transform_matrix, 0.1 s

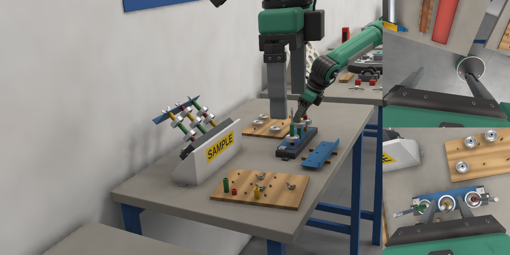R 575 -347 113, 46 -5 -89, -12 -99 -1, 54. L 392 579 453, 0 0 -100, 0 -100 0, 110. Base. Camera 264 1134 611, 43 -84 -32, -90 -43 -10
right matrix: 0.880 -0.117 0.461 0.575 -0.107 -0.993 -0.050 -0.347 0.464 -0.005 -0.886 0.113; gripper: 0.054
left matrix: 1.000 0.000 -0.002 0.392 0.000 -1.000 -0.001 0.579 -0.002 0.001 -1.000 0.453; gripper: 0.110
base: 0.000 0.000 0.000

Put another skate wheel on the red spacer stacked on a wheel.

right matrix: 0.880 -0.117 0.461 0.575 -0.105 -0.993 -0.051 -0.348 0.464 -0.004 -0.886 0.113; gripper: 0.061
left matrix: 1.000 0.000 -0.001 0.392 0.000 -1.000 0.000 0.579 -0.001 0.000 -1.000 0.453
